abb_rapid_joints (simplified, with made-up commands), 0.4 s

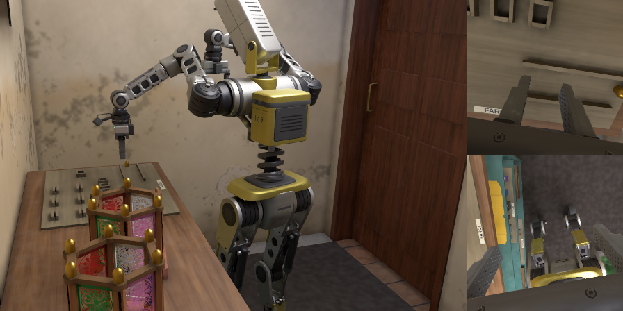R joints 113 13 -80 99 114 -101 89, 341 9 331, 0 0 -100, 0 -100 0, 110. L joints 114 -19 126 109 75 59 -6, 386 377 112, 0 0 -100, 95 -31 0, 36. Torso joints 469. Base. Camera -1195 960 633, 79 -54 -30, -56 -83 3
T_ROB_R: MoveAbsJ [112.5,13.4,-80.3,98.8,114.3,-100.6,89.5], v10, fine, tool0;
T_ROB_R: g_MoveTo 110.0;
T_ROB_L: MoveAbsJ [113.8,-19.4,125.6,109.0,74.8,58.6,-6.4], v10, fine, tool0;
T_ROB_L: g_MoveTo 36.0;
Set_torso [469.4];
Set_base [0.0,0.0,0.0];

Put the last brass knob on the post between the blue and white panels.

T_ROB_L: MoveAbsJ [108.4,-20.3,129.9,89.6,69.7,58.6,14.3], v300, fine, tool0;
Set_base [0.0,-0.1,0.0];
